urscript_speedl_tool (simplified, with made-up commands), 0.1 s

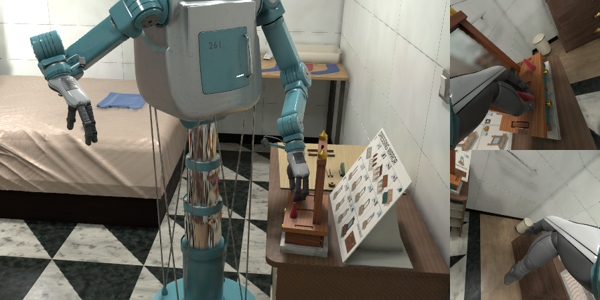R -349 437 1188, 0 100 1, 65 1 -76, 96, tips 15 -12 123, 21 106 124, 4 106 125. L 231 731 1434, -2 100 -2, -33 1 95, 13, tips 15 -32 124, 24 -61 125, 5 -60 125. Base. Camera 832, 1 38 93, 100 -1 0

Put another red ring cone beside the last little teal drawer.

right: speedl(in_tool([0.000, 0.000, 0.000, 0.00, 0.00, 0.00]), a=5)
right: rq_move(0)
right: set_thumb([0.000, 0.000, 0.000])
right: set_index([0.000, 0.000, 0.000])
right: set_middle([0.000, 0.000, 0.000])
left: speedl(in_tool([0.003, -0.005, -0.005, 0.03, 0.01, 0.00]), a=5)
left: rq_move(218)
left: set_thumb([0.000, 0.058, 0.015])
left: set_index([0.006, -0.046, 0.010])
left: set_middle([0.000, -0.040, 0.010])
set_base([0.000, 0.000, 0.00])
